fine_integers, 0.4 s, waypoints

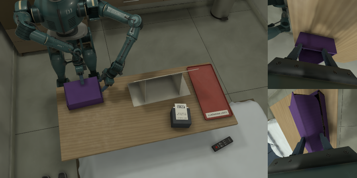R 448 56 937, 46 0 -89, -89 -2 -46, 50. L 478 174 882, 2 -53 -84, 100 2 1, 69. Base. Camera 1333 138 2283, -48 15 -86, 24 97 4
44779,5569,93675,-19740,19393,-4821,4972,47764,17413,88181,18750,19147,-5303,6949,0,0,0

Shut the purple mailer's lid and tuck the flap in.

44126,5593,90716,-19176,18849,-5497,5369,47746,17432,87964,18774,19152,-5259,6970,-6,9,0
